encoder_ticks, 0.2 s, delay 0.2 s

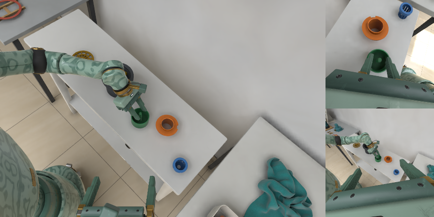R joints 71 70 -31 135 -98 73 -30, 407 -168 402, 43 73 -54, 90 -38 21, 110. L joints 46 30 -43 95 -149 85 -39, 558 118 73, 33 -46 -83, -82 -58 0, 36. Torso joints 317. Camera 396 -251 930, 26 37 -89, 92 -38 12
2853,2846,1696,3583,938,2882,1712,110,2576,2392,1564,3132,357,3011,1604,36,317

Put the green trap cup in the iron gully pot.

2852,2846,1696,3583,939,2881,1712,110,2569,2391,1563,3127,356,3000,1602,36,317
